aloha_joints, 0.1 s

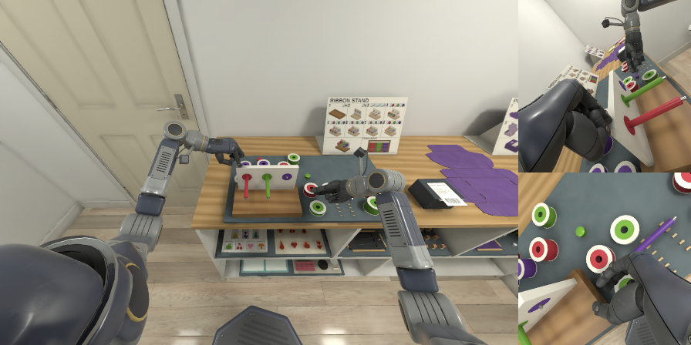R joints 31 42 -44 83 50 -83 84, 566 -89 110, -2 87 -49, 60 -38 -71, 22, tips 15 28 125, 23 65 126, 6 66 125, -10 40 66, -21 39 60. L joints 44 52 -36 70 91 -89 -65, 558 214 185, 16 -41 -90, -30 85 -44, 0, tips 21 -44 80, 17 -51 125, 6 -44 74, -10 -40 66, -22 -39 60. Torso joints 585. Base. Head 14 45. Camera 109 20 629, 68 17 -71, 25 -97 0
[0.769, 0.912, -0.632, 1.215, 1.585, -1.559, -1.128, 0.00, 0.021, -0.044, 0.080, 0.017, -0.051, 0.125, 0.006, -0.044, 0.074, -0.010, -0.040, 0.066, -0.022, -0.039, 0.060, 0.540, 0.730, -0.763, 1.445, 0.881, -1.455, 1.465, 0.23, 0.015, 0.028, 0.125, 0.023, 0.065, 0.126, 0.006, 0.066, 0.125, -0.010, 0.040, 0.066, -0.021, 0.039, 0.060, 0.585, 0.000, 0.000, 0.000, 0.249, 0.790]

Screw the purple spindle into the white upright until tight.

[0.763, 0.902, -0.645, 1.201, 1.566, -1.556, -1.141, 0.00, 0.021, -0.044, 0.081, 0.017, -0.050, 0.124, 0.006, -0.043, 0.074, -0.010, -0.040, 0.066, -0.022, -0.039, 0.060, 0.553, 0.780, -0.781, 1.395, 0.887, -1.450, 1.298, 0.23, 0.014, 0.028, 0.125, 0.023, 0.065, 0.126, 0.006, 0.065, 0.125, -0.010, 0.041, 0.066, -0.021, 0.039, 0.060, 0.584, 0.000, 0.000, 0.001, 0.248, 0.790]
